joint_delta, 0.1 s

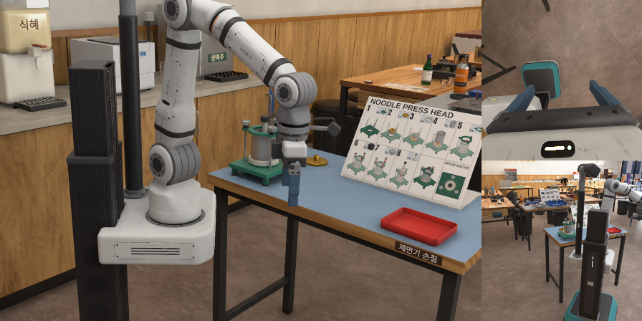R joints 45 2 117 0 61 -46, 339 -281 211, 0 0 -100, 1 -100 0, 110. Torso joints 392. Base. Camera 192 -1407 656, 3 95 -32, 100 -2 3

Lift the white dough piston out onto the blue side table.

R497500501498500508500 B514499527
